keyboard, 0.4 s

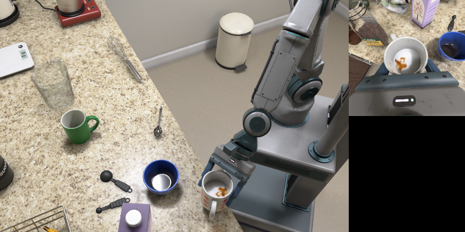R 114 840 384, -45 70 -55, -78 0 63, 82. Camera 921, 0 79 61, 100 0 0

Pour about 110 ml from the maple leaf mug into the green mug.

> a12 r20 w4 e2 x10
